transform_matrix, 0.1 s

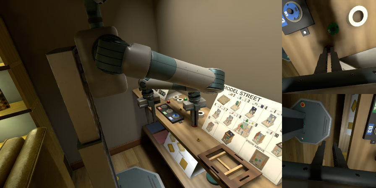R 248 1 93, 0 0 -100, 100 0 0, 24. L 511 -63 22, 0 0 -100, 99 -13 0, 10. Base. Camera 21 -786 652, 21 89 -41, 95 -29 -14
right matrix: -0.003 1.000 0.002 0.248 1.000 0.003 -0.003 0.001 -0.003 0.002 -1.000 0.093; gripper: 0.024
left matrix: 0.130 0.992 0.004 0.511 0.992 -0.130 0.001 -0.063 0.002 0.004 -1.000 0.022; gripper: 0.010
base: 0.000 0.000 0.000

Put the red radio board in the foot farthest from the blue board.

right matrix: -0.003 1.000 0.002 0.248 1.000 0.003 -0.004 0.001 -0.004 0.002 -1.000 0.093
left matrix: 0.074 0.997 0.003 0.507 0.997 -0.074 0.002 -0.041 0.002 0.003 -1.000 0.059; gripper: 0.000
